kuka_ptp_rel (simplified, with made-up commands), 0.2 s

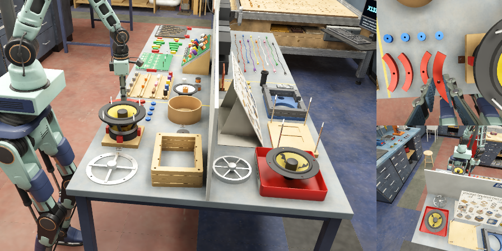R joints -18 22 9 129 -7 28 19, 362 162 112, 1 0 -100, 23 -97 0, 21. Torso joints 437. Base. Camera 757 -1196 831, -6 85 -53, 99 10 4

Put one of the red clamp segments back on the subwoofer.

PTP_REL {A1 3.26, A2 -6.76, A3 3.39, A4 -1.09, A5 0.96, A6 7.94, A7 -9.57}
GRIP(12.4)
